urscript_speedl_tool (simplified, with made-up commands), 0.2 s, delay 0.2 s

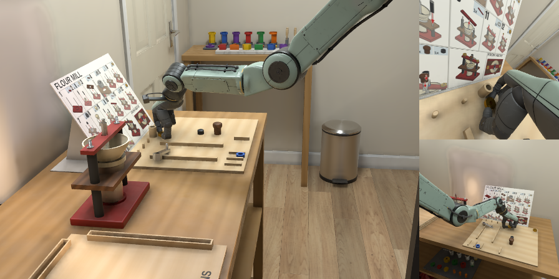R -174 573 1524, 0 100 0, -37 -1 93, 12, tips 23 34 128, 24 77 130, 8 53 79, -13 50 71. Base. Camera 582, -1 36 93, 100 3 0

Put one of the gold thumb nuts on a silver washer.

speedl(in_tool([0.025, -0.034, -0.202, 0.01, -0.03, -0.09]), a=5)
rq_move(255)
set_thumb([0.000, 0.000, 0.000])
set_index([0.000, 0.000, 0.000])
set_middle([0.000, 0.005, -0.003])
set_ring([0.000, 0.000, 0.000])
set_base([0.000, 0.000, 0.00])
